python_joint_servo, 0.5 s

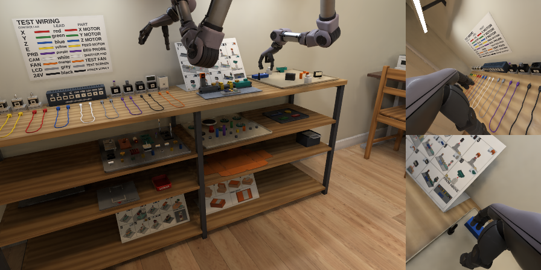R joints 2 27 91 30 -57 -3, 498 -431 934, 0 1 -100, 100 6 0, 62, tips 15 8 124, 24 85 125, 5 86 125, -11 40 66, -27 38 59. L joints 10 16 130 155 106 -144, 472 334 1141, 12 23 -97, -62 -74 -25, 96, tips 15 12 123, 26 -105 124, 5 -106 125, -16 -106 122, -40 -102 103. Torso joints 701. Base. Camera -685 901 1236, 76 -52 -39, -58 -81 -5
right.servo_j([0.043, 0.475, 1.592, 0.517, -0.988, -0.057])
right.gripper.move(0.062)
right.move_thumb(0.015, 0.008, 0.124)
right.move_index(0.024, 0.085, 0.125)
right.move_middle(0.005, 0.086, 0.125)
right.move_ring(-0.011, 0.040, 0.066)
right.move_little(-0.027, 0.038, 0.059)
left.servo_j([0.178, 0.286, 2.273, 2.703, 1.851, -2.506])
left.gripper.move(0.096)
left.move_thumb(0.015, 0.012, 0.123)
left.move_index(0.026, -0.105, 0.124)
left.move_middle(0.005, -0.106, 0.125)
left.move_ring(-0.016, -0.106, 0.122)
left.move_little(-0.040, -0.102, 0.103)
torso.move(0.701)
base.move(0.000, 0.000, 0.000)

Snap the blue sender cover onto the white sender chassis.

right.servo_j([0.347, 0.357, 1.139, 0.297, -0.862, 0.065])
right.gripper.move(0.063)
right.move_index(0.024, 0.086, 0.125)
left.servo_j([0.176, 0.289, 2.275, 2.707, 1.853, -2.503])
